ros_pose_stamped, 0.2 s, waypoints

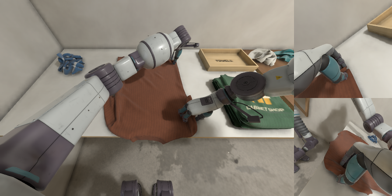R 438 -210 22, 1 4 -100, 3 100 4, 39, tips 21 16 153, 30 74 155, 5 75 154. L 918 -209 22, 3 0 -100, -100 9 -3, 20, tips 21 -35 153, 30 -74 155, 6 -77 154. Base. Head 0 55. Camera 230 0 493, 58 0 -82, 0 -100 0
right_pose: {position: {x: 0.4378, y: -0.2099, z: 0.0220}, orientation: {x: 0.016, y: 1.000, z: 0.022, w: 0.006}}
right_gripper: {position: 0.0387}
right_thumb: {thumb_x: 0.0208, thumb_y: 0.0156, thumb_z: 0.1534}
right_index: {index_x: 0.0296, index_y: 0.0744, index_z: 0.1549}
right_middle: {middle_x: 0.0055, middle_y: 0.0750, middle_z: 0.1543}
left_pose: {position: {x: 0.9182, y: -0.2089, z: 0.0218}, orientation: {x: -0.674, y: 0.739, z: -0.012, w: 0.010}}
left_gripper: {position: 0.0205}
left_thumb: {thumb_x: 0.0213, thumb_y: -0.0346, thumb_z: 0.1530}
left_index: {index_x: 0.0299, index_y: -0.0742, index_z: 0.1549}
left_middle: {middle_x: 0.0060, middle_y: -0.0767, middle_z: 0.1545}
base: {forward: 0.0000, left: 0.0000, turn_left: 0.000}
head: {pan: 0.001, tilt: 0.959}

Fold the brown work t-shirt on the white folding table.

right_pose: {position: {x: 0.4383, y: -0.2056, z: 0.0170}, orientation: {x: 0.016, y: 0.999, z: 0.032, w: 0.005}}
right_gripper: {position: 0.0208}
right_thumb: {thumb_x: 0.0212, thumb_y: 0.0219, thumb_z: 0.1533}
right_index: {index_x: 0.0296, index_y: 0.0685, index_z: 0.1549}
right_middle: {middle_x: 0.0055, middle_y: 0.0699, middle_z: 0.1543}
left_pose: {position: {x: 0.9162, y: -0.2079, z: 0.0178}, orientation: {x: -0.674, y: 0.738, z: -0.012, w: 0.010}}
left_gripper: {position: 0.0129}
left_thumb: {thumb_x: 0.0213, thumb_y: -0.0386, thumb_z: 0.1535}
left_index: {index_x: 0.0299, index_y: -0.0682, index_z: 0.1549}
left_middle: {middle_x: 0.0060, middle_y: -0.0717, middle_z: 0.1545}
